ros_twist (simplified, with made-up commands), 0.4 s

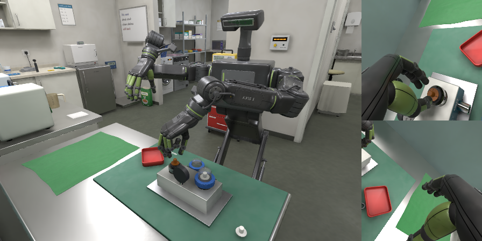R 493 -256 1079, 0 0 -100, 100 0 0, 96, tips 15 -12 123, 21 106 124, 4 106 125, -13 107 122, -28 104 102. L 632 -26 957, -1 1 -100, -65 76 1, 21, tips 15 -29 124, 24 -65 125, 6 -65 125, -10 -40 65, -22 -39 59. Camera 1070 269 1289, -78 -48 -39, -52 85 -2

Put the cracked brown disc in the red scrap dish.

right_twist: {linear: {x: 0.000, y: 0.000, z: 0.000}, angular: {x: 0.00, y: 0.00, z: 0.00}}
right_gripper: {position: 0.096}
right_thumb: {thumb_x: 0.000, thumb_y: 0.000, thumb_z: 0.000}
right_index: {index_x: 0.000, index_y: 0.000, index_z: 0.000}
right_middle: {middle_x: 0.000, middle_y: 0.000, middle_z: 0.000}
right_ring: {ring_x: 0.000, ring_y: 0.000, ring_z: 0.000}
right_little: {little_x: 0.000, little_y: 0.000, little_z: 0.000}
left_twist: {linear: {x: -0.001, y: 0.001, z: -0.055}, angular: {x: 0.00, y: 0.00, z: 0.00}}
left_gripper: {position: 0.021}
left_thumb: {thumb_x: 0.000, thumb_y: 0.000, thumb_z: 0.000}
left_index: {index_x: 0.000, index_y: 0.000, index_z: 0.000}
left_middle: {middle_x: 0.000, middle_y: 0.000, middle_z: 0.000}
left_ring: {ring_x: 0.000, ring_y: 0.000, ring_z: 0.000}
left_little: {little_x: 0.000, little_y: 0.000, little_z: 0.000}
